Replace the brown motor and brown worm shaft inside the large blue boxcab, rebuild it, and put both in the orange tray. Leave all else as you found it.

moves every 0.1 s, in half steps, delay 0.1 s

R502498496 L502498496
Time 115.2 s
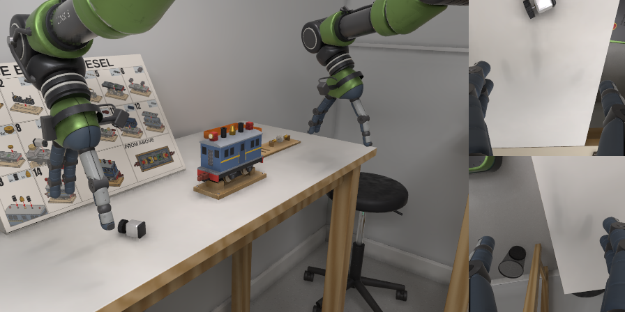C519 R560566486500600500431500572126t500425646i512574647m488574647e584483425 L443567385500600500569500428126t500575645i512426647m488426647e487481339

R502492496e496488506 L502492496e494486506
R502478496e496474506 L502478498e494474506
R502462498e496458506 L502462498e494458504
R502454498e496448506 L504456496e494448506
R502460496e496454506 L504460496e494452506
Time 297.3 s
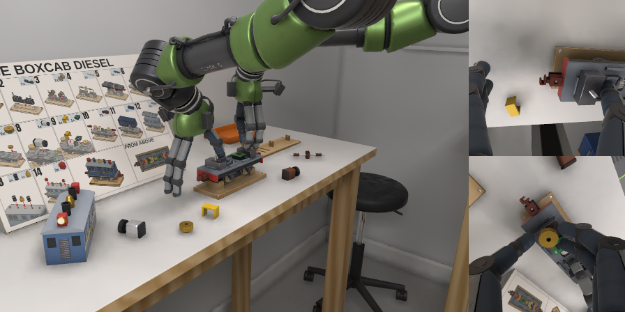C519 R505568473503600495544495410028t500477645i512522646m488522647e593494441 L481576442508599511562486577126t500575646i512426647m488426646e528492371

R500500496502398502500
R502500498502436502500
R502500498500470502500 Lt500487504
hold
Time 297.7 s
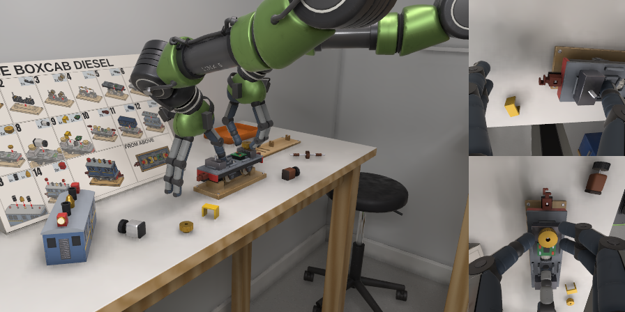C519 R505568472504600498585496448028t500477645i512522646m488522647e599497441 L481576442508599511562486577126t500575645i512425647m488426646e528492371

hold
hold
Rt500505500i500495500m500495500
hold
Rt500505500m500495500
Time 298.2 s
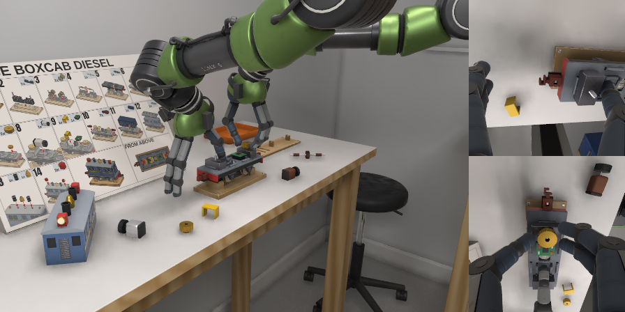C519 R505568472503600498586496449025t500479645i512520647m488521647e600497441 L481576442508599511562486577126t500575645i512426647m488426646e528492371

Rt500504499i500497499m500497499
Rt500513495i500491497m500491497 Lt500488505
Rt500521490i500485494m500484494
R500498500500516500500t500518492i500488495m500487495
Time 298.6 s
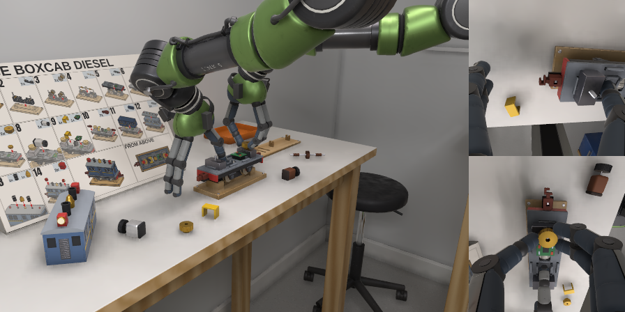C519 R505568472503600498586496449015t500483645i512515645m488516646e600497441 L481576442508599511562486577126t500575645i512426647m488426646e528492371

R500498502500546500500i500490496 Lt500487505
R500496502500582500500t500515493
R502496502500614500500i500491497
R502496502500632500500t500515494
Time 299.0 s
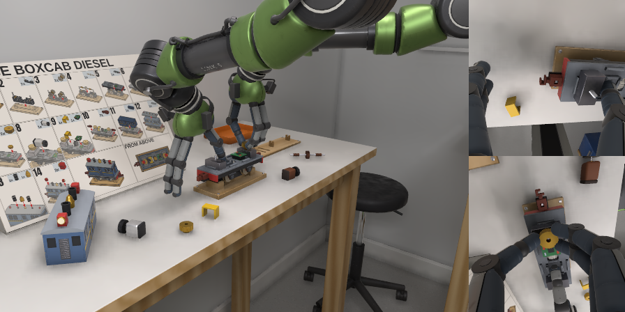C519 R505568472503600496565495424013t500484644i512513645m488516646e598496441 L481576442508599511562486577126t500575646i512426647m488426646e528492371

R504496502500640500500
R504496500500642500500
R506498500502642500500
R506496500502642500500
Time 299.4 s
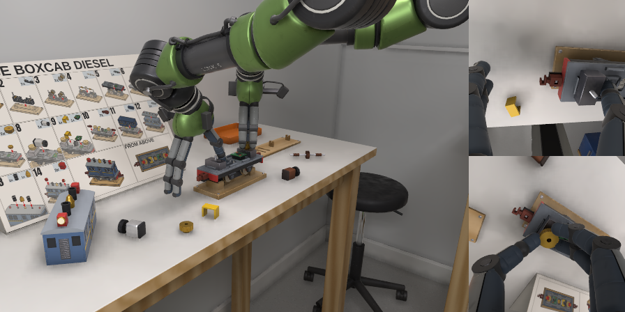C519 R505568473499600495497495400013t500485644i512514645m488516646e588492442 L481576442508599511562486577126t500576646i512425647m488426646e528492371

R506496500500642498500
R504498500500642498500
R504498498500642498500t500513495m500486495 Lt500486504
R504498498500642498500
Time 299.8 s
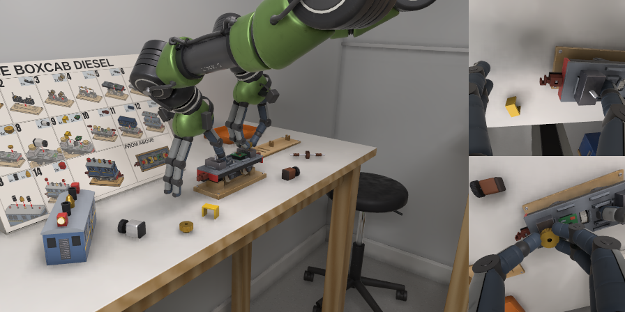C519 R506568472495600497421495439013t500485644i512514645m488517646e575485445 L481576442508599511562486577126t500576646i512425647m488426646e528492371

R504498498498642500500
R502498498498642500500t500512495i500491496m500487495 Lt500486505
R502498498498644500500t500511495
R502498498498644500500m500488495
